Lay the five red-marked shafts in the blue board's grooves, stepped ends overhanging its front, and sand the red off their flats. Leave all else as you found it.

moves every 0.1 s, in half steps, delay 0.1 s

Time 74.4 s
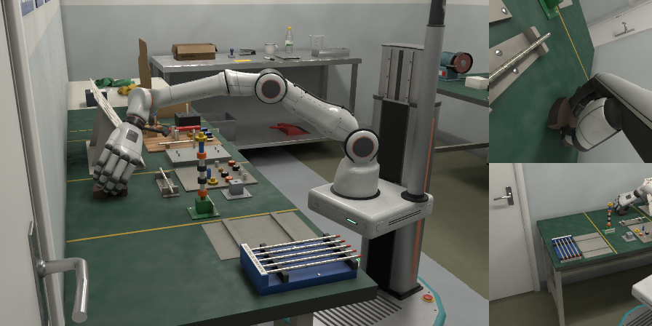C519 R399643607448585488524501403035t521541676i529597678m505597678r482594673l461596655e522575648

Rt501500500i500497500
Rt500501500r500498500
Rt500502500
Rt500502500
Ri500497500
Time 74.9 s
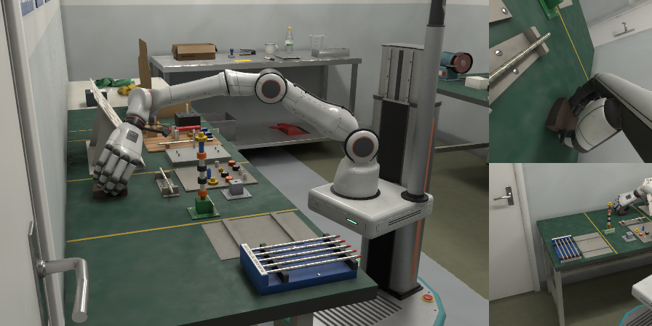C519 R399643607448585488524500403042t521535677i529598679m505597678r482591673l461594655e522575648

R501494501
R501482501t500503499i500496499
R504462501l500499500
R510436501
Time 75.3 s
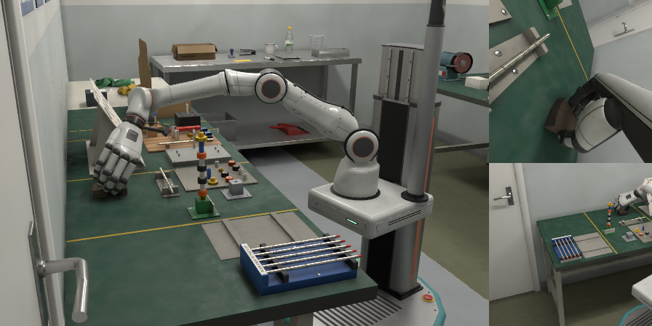C519 R399641607448585488524501403044t521533677i530598679m505597678r482591673l461594655e523574648

R524420503499504501500
R548428507497508500500
R571446509496512499500
R584468510494514497500
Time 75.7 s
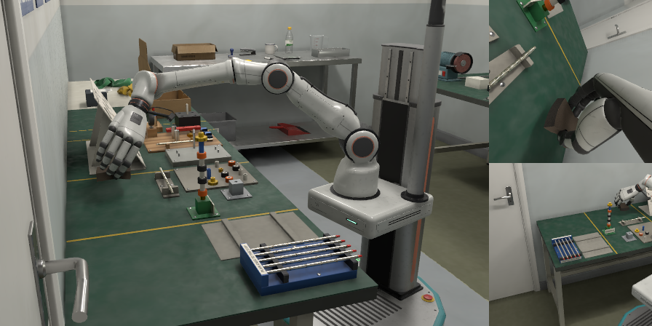C519 R406627608447584488520499402044t521532677i530598678m505597678r482591673l461593655e534559648

R590486512494514497500
R597496514494516497500
R604498515494518497500
R609498515494518495500
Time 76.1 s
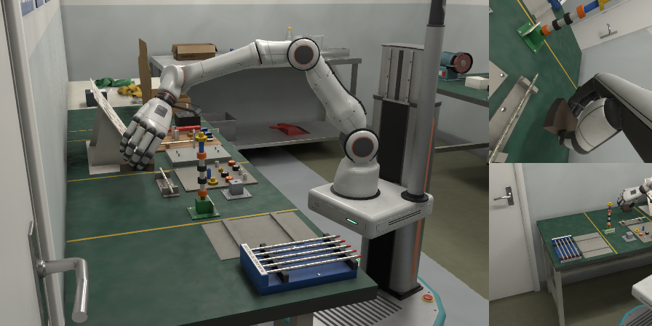C519 R423624611446584490509495401044t521532677i530598678m505597678r482591673l461593655e550546649

R611500513494518495500
R608500513494516497500
R609498515494516497500
R609498515493518496500
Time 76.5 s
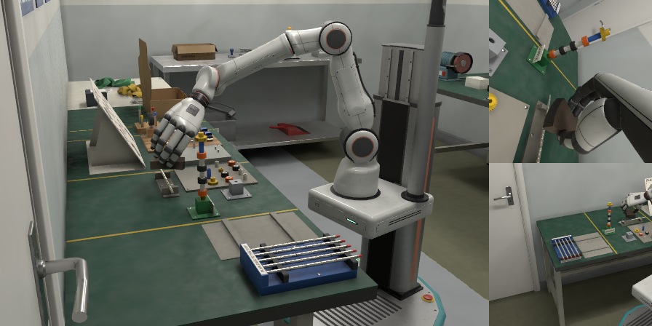C519 R449624615446584494494489401044t521532677i530598678m505597678r482591673l461593655e581534649

R607498512494518497500
R608500502496520496500
R604498485500520492500
R592498469505518488500
